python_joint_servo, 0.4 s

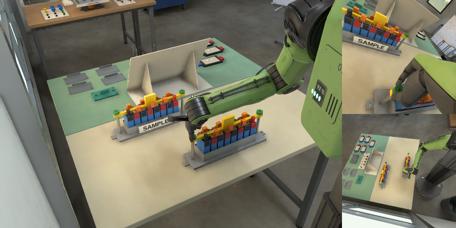R joints -22 38 106 -94 112, 274 -455 134, 1 -1 -100, -18 -98 1, 8, tips 15 30 124, 16 60 124, 6 45 63, -11 43 56. Torso joints 933. Base. Camera 426 386 879, -8 -80 -60, -99 13 -4
arm.servo_j([-0.379, 0.660, 1.849, -1.644, 1.953])
arm.gripper.move(0.008)
arm.move_thumb(0.015, 0.030, 0.124)
arm.move_index(0.016, 0.060, 0.124)
arm.move_middle(0.006, 0.045, 0.063)
arm.move_ring(-0.011, 0.043, 0.056)
torso.move(0.933)
base.move(0.000, 0.000, 0.000)

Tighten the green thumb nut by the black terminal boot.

arm.servo_j([-0.369, 0.656, 1.844, -1.673, 1.973])
arm.gripper.move(0.000)
arm.move_thumb(0.021, 0.067, 0.107)
arm.move_index(0.022, 0.029, 0.107)
base.move(0.000, 0.000, -0.001)
